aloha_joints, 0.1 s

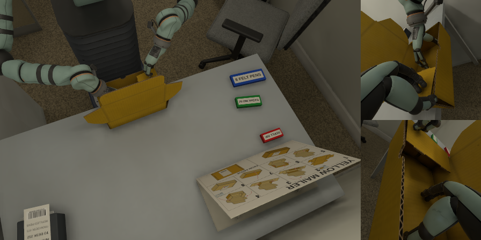R joints 48 37 -53 101 68 -66 24, 468 -40 813, 2 1 -100, 55 83 2, 81, tips 16 -6 103, 18 89 104, 3 89 105. L joints 22 33 -19 125 75 -94 23, 413 120 881, 7 -7 -100, -62 78 -9, 20, tips 21 -24 103, 18 -57 104, 4 -55 102. Torso joints 244. Base. Camera 959 -44 1760, -32 20 -93, 39 92 6
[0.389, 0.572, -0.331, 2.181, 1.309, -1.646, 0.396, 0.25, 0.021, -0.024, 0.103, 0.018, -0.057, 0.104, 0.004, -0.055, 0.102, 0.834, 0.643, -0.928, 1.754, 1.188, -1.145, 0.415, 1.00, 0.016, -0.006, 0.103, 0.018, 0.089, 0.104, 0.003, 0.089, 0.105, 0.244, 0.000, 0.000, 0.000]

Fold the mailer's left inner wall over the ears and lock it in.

[0.432, 0.583, -0.350, 2.045, 1.428, -1.622, 0.193, 0.68, 0.009, 0.000, 0.104, 0.019, -0.068, 0.107, 0.004, -0.068, 0.108, 0.845, 0.632, -0.942, 1.718, 1.213, -1.158, 0.401, 0.83, 0.015, -0.005, 0.103, 0.018, 0.090, 0.104, 0.006, 0.073, 0.107, 0.243, 0.000, 0.000, 0.000]
